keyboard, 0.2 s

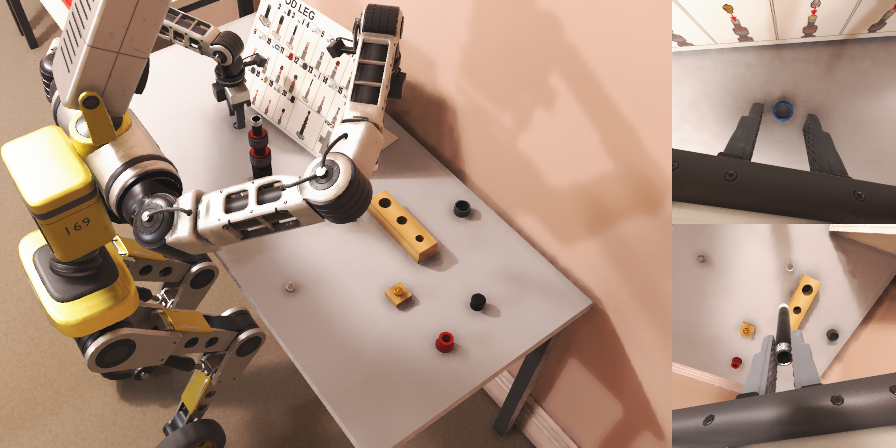R 73 857 913, 1 100 0, 30 0 95, 15. L -245 1156 1249, -1 100 0, 45 1 -89, 42. Base. Camera 1186, 0 78 62, 100 0 0

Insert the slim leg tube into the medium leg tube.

R> a43 r22 w20 x15
